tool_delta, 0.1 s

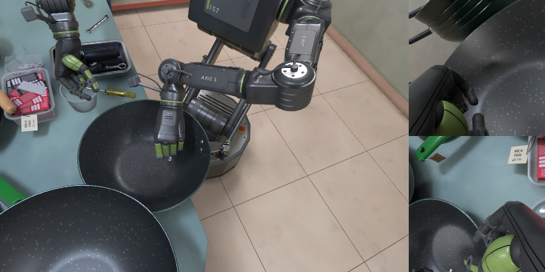R -206 563 465, 74 43 -52, -62 74 -27, 8, tips 15 30 124, 15 63 125, 6 44 74, -9 40 66, -21 39 60. L -10 676 367, 4 98 -21, 5 21 98, 5, tips 17 -32 106, 18 -61 108, 6 -44 74, -10 -40 66, -21 -39 60. Camera 750, 13 83 54, 99 -16 0

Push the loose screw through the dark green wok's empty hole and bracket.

R500500500500500500501t500500500i500501500m500500500l500500500 L497506508490486503501t500500500i500500500m500500500r500500500l500500500
